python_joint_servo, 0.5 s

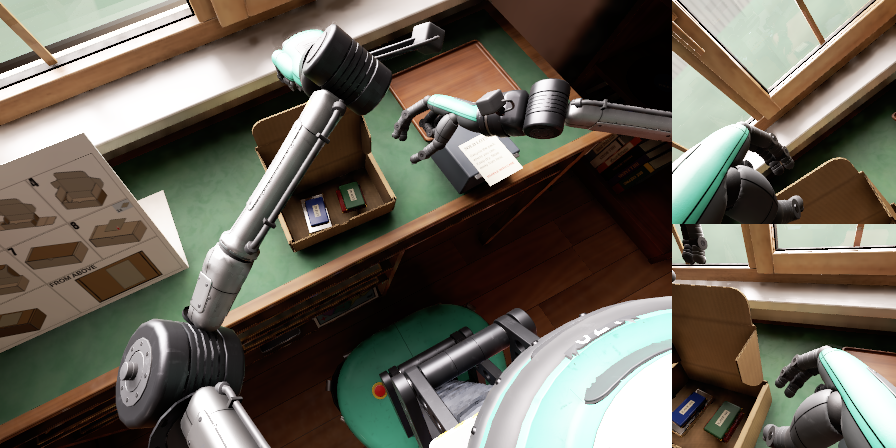R joints 24 54 -47 116 37 -37 72, 460 -89 905, 3 64 -77, 100 -5 0, 40, tips 15 20 125, 24 76 126, 6 72 126, -10 40 68, -21 39 60. L joints 54 26 -53 110 20 -89 53, 534 43 1043, 18 0 -98, -98 5 -18, 30, tips 15 -24 125, 23 -69 125, 7 -70 125, -10 -40 66, -22 -39 59. Torso joints 325. Base. Camera 176 174 1476, 34 -12 -93, -45 -89 -5
right.servo_j([0.420, 0.943, -0.825, 2.018, 0.652, -0.645, 1.249])
right.gripper.move(0.040)
right.move_thumb(0.015, 0.020, 0.125)
right.move_index(0.024, 0.076, 0.126)
right.move_middle(0.006, 0.072, 0.126)
right.move_ring(-0.010, 0.040, 0.068)
right.move_little(-0.021, 0.039, 0.060)
left.servo_j([0.945, 0.460, -0.927, 1.917, 0.348, -1.552, 0.930])
left.gripper.move(0.030)
left.move_thumb(0.015, -0.024, 0.125)
left.move_index(0.023, -0.069, 0.125)
left.move_middle(0.007, -0.070, 0.125)
left.move_ring(-0.010, -0.040, 0.066)
left.move_little(-0.022, -0.039, 0.059)
torso.move(0.325)
base.move(0.000, 0.000, 0.000)

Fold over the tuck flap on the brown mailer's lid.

right.gripper.move(0.096)
right.move_thumb(0.015, -0.036, 0.107)
right.move_index(0.021, 0.129, 0.107)
right.move_middle(0.004, 0.130, 0.108)
right.move_ring(-0.015, 0.129, 0.106)
right.move_little(-0.032, 0.120, 0.088)
left.gripper.move(0.031)
left.move_thumb(0.015, -0.023, 0.125)
left.move_index(0.023, -0.069, 0.126)
